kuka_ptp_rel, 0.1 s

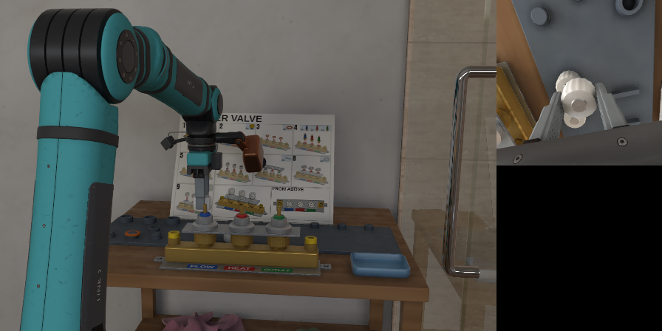R joints 19 9 97 0 74 85, 702 -221 90, 0 -1 -100, 97 -23 0, 40. Camera -603 -155 421, 97 -13 -19, -13 -99 1

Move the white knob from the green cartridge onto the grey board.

PTP_REL {A1 -0.61, A2 0.75, A3 0.45, A4 0.00, A5 -1.20, A6 0.61}
GRIP(27.4)
